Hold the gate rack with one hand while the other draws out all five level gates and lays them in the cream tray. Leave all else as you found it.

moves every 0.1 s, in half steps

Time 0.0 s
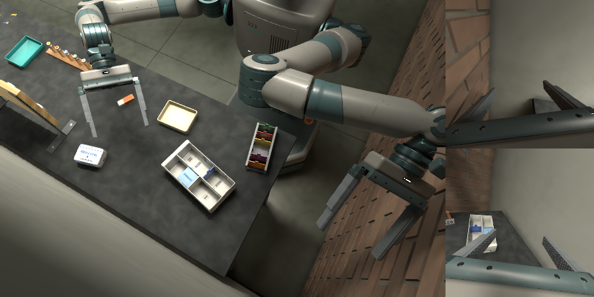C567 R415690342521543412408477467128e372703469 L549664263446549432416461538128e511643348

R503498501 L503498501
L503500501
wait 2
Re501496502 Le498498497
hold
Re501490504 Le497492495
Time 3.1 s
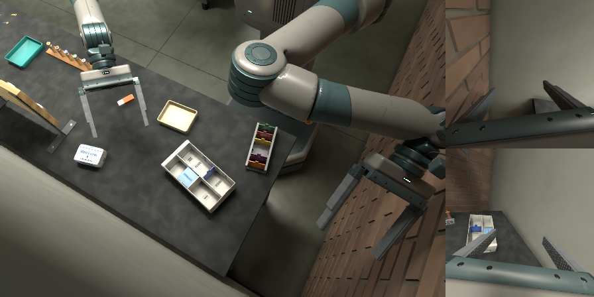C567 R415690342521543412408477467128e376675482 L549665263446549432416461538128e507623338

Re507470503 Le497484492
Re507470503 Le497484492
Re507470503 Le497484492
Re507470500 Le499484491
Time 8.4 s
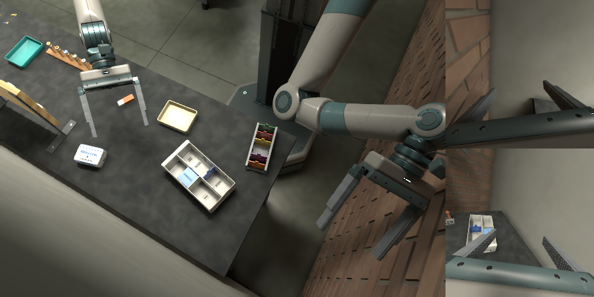C567 R415690342521543412408477467128e383649484 L549664263446549432416461538128e536683355

R511500502501498502500 L489504512498510501500
R521502506501496502493 L473508525496520501500
R532504508504494502500 L456516542493530500500
R540506510507492503494 L445520551490538499497e521532532
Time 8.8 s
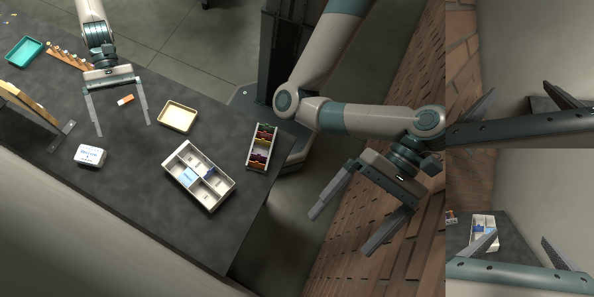C567 R418691343522544413409477465115e383649484 L543666268438547437422462549127e536684357

R549508508508490504500 L439522557488544501500e547546538
R557510510508488504494 L441524559488546501500e570556537
R563512511509486503500 L443524559489548502500e581554535
R563512511509486503493 L445526558489548502497e587550533
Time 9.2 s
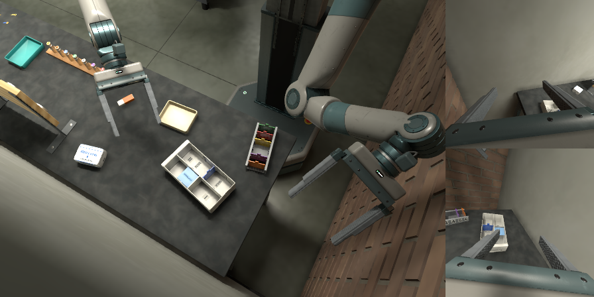C567 R427693345527549417413477457102e383649481 L532671277423543453438467571122e546692364

R561512512511486505500 L447526557489548502500e593544527
R563512511511486505494 L448526556489546502500e595538523
R564512513511486505500 L451526556489546502500e596532515
R562512514509486503493 L453526555489548502500e599522509
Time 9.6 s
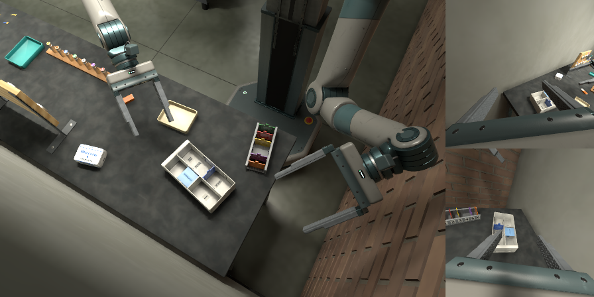C567 R438695347532555423417477449089e383650477 L522675287413541474461472587122e562700369

R562512514509486503500 L456526553489548502500e600514499
R562512514509486503494 L458526552489548502497e600506491
R562512514509486503500 L462528552489546502500e597500484
R562514514511486505493 L466528549490546499500e593492474
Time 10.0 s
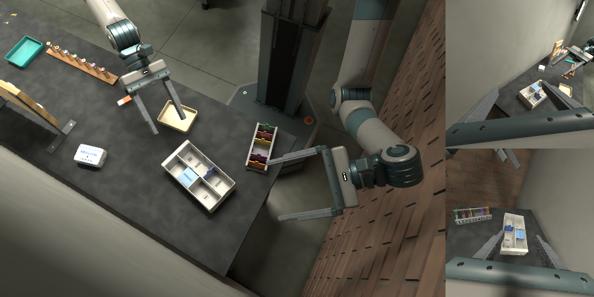C567 R448698349537560429422478441076e384652473 L514680296408540497487478597119e579701368

R561514512511486505500 L467528548490546499500e586484467
R561512512511486505494 L471530546491546501497e568478462
R562512514509486503500 L473530547489546502500e556474458
R560512515509486503494 L477530544489546502500e535474455
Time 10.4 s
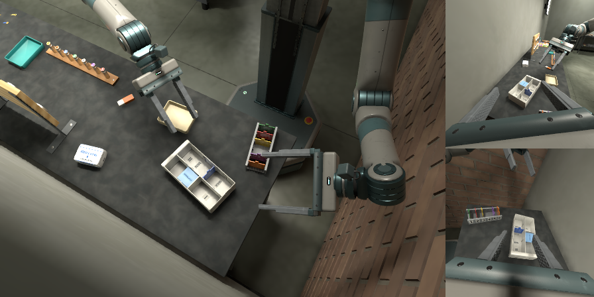C567 R459700351541565436428480433064e385654467 L509686304411540520515484598116e592698363

R560514515509486503500 L478530543488546501500e523472451
R558516515511486505494 L479530540490546499500e517468446
R559516513509486506500 L482530538490546499500e513464443
R558516515508486504495 L486532536491546501497e515458440
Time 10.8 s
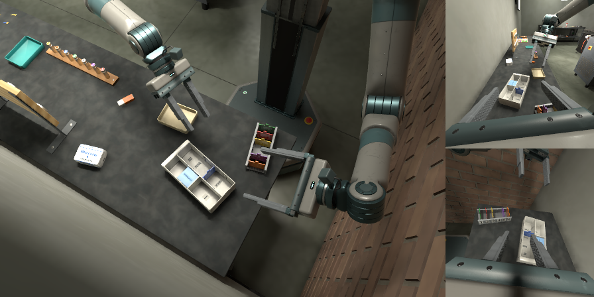C567 R469704354544570444435482427053e387657460 L505691310420542542542490590116e596693354

R560516515509486503500 L490532535491546501500e513454436
R558516515509486503494 L492532534490546499500e501454437
R559516516511486505500 L493532533490546499500e492452438
R558518515511486505495 L494532530490546499500e487450437
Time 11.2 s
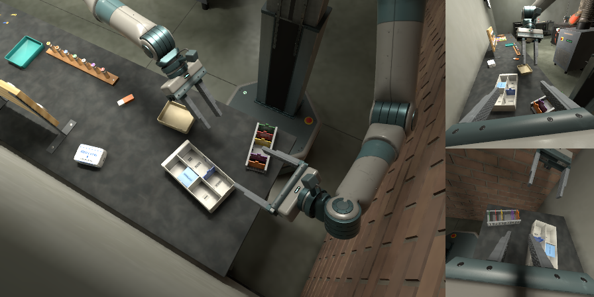C567 R479707356547574451441485420042e390660453 L503698316434545561566494575113e597686344

R556520516511486505500 L497534528490546499500e484446436
R558520515509486503495 L501534526490546499497e478444438
R558518515509486503500 L504534524490544499500e471442438
R556520516509486503495 L503534522490544499500e462442443
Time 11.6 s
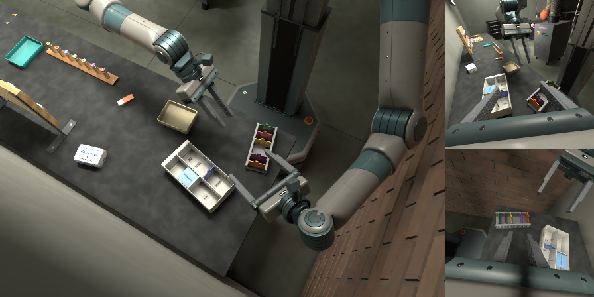C567 R489710358549577460449488415032e394662445 L502704321453549574584498554110e594676333

R556520516511488505500 L506534520490546499500e456444448
R556522516511488505495 L508534519490546499500e448446451
R554522517509486506500 L511536517490546499500e444446456
R553522515508486504496 L513536516490546499496e440448460
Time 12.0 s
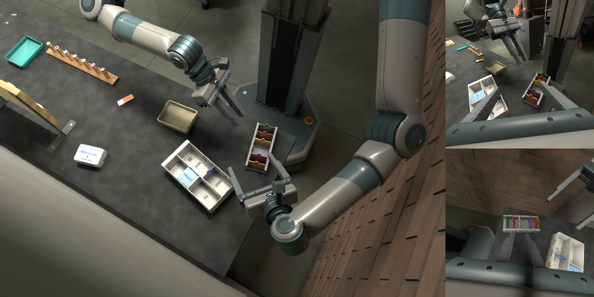C567 R498715361549581469456492411023e399665436 L504711324475553581596500529108e587667324

R553522515509486503500 L513536513490546499500e435448467
R555522514509486503496 L512534511488546501500e431454472
R553524515509486503500 L514534510488546501500e429460480
R550524515508488504500 L516536509488546501500e428462485
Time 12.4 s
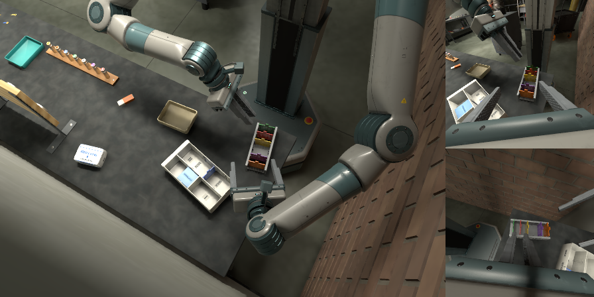C567 R508719363550584477464496407019e405668429 L506717325498558582600502501106e576659319

R545522513508488504500 L516536509490546499500e425462488
R537518512508490504496 L514534507490544499500e426470494
R528514510507492503500 L512530507490538499500e438482500
R520510508 L509522506492530498500
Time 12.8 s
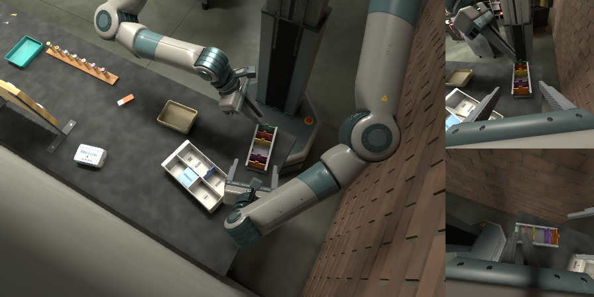C567 R514722365549586484469500405015e410669423 L508724326519562576597501476106e565654317

R513506506 L505512504494518499500
R508500504500498500500
hold
R501498502
hold
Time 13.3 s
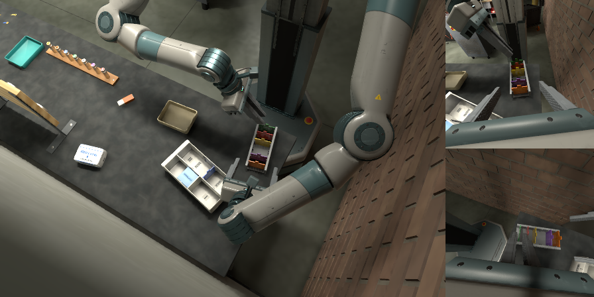C567 R515723365549586485470500405015e411670422 L508725326523563574595500470106e562653318

L501498504
hold
R501498504
R501496504
hold
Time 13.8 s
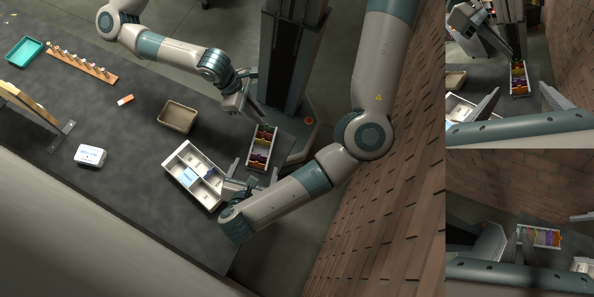C567 R515723365549586485470500405015e411670422 L508725327523563574595500470106e562654318

hold
hold
R509512499 L502516511500500500496
R517528496 L504536521500502500491
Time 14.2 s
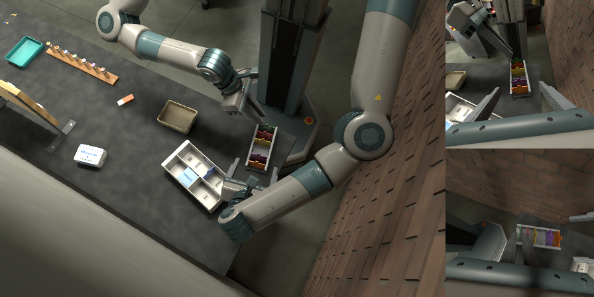C567 R516724365549586485470500405015e411670422 L508726327523563574596500470097e562654318

R524540496 L508562533
R524544493 L510572537498500501493
R524542493 L510570534
R523538495 L508554526498500501500
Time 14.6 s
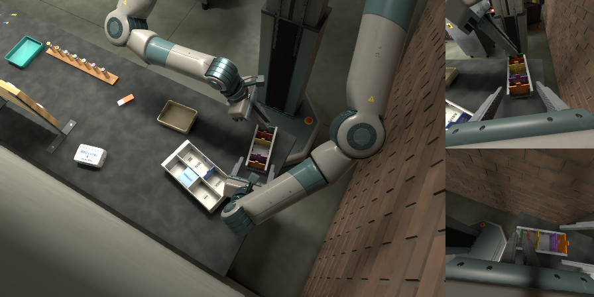C567 R520732364549586485470500404015e416674421 L510738333523563574595500470090e562660322

R515526497 L504532517
hold
L502502506500500500500
hold
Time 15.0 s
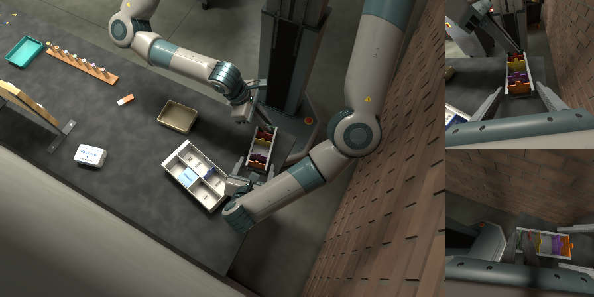C567 R521734363549586485470500404015e418676421 L510741334523563574595500470090e561662323

hold
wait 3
L501496504
hold
hold
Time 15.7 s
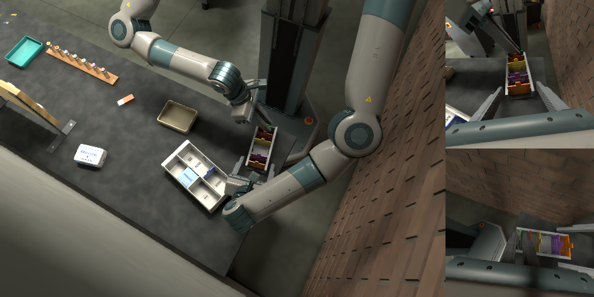C567 R521734363549586485470500405015e418676421 L510741334523563574595500470090e562662323

hold
L501496502500500500460
L501496502500500500460
L501496502500500500460
L501498502500500500490
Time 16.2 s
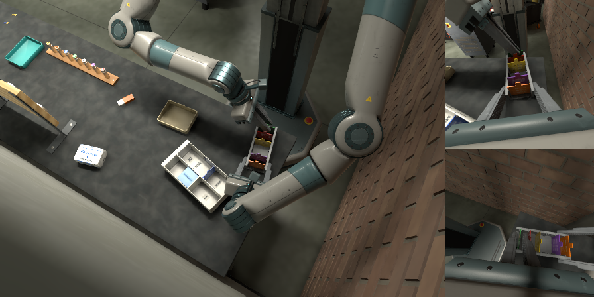C567 R521734363549586485470500405015e418676421 L510741334523563574595500470069e562662323

R499498503500500500485 L501498502500500500490
L501498504500500500490
hold
hold
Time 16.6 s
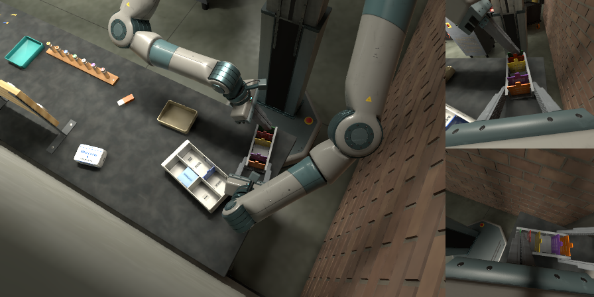C567 R521734363549586485470500405001e418676421 L510741334523563574595500470069e562662323

L501498502
R501496502
R501492502
R501478502
R501462502
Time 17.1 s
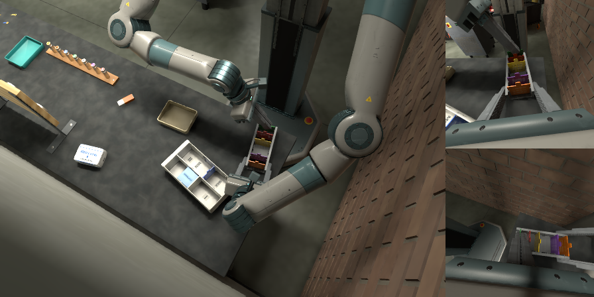C567 R521733363549586485470500405001e418676421 L510741334523563574595500470069e562662323

R501452502
R502450503
R501464502
hold
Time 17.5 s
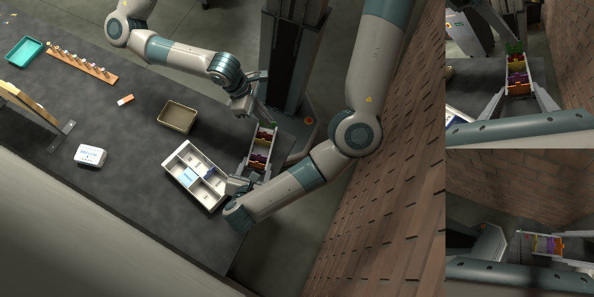C567 R521725363549586485470500405001e417673419 L510741334523563574595500470069e562662323

hold
hold
R478488507497502502500e477486508
R453478512492504503500
R420466517487504506500
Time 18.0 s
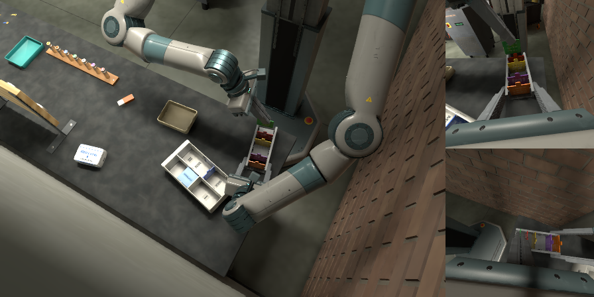C567 R518723364548586483469498405001e414671420 L510741334523563574595500470069e562662323

R399464521483506507500
R383472522481506508500
R376488527481506508500
R373504526479506509500
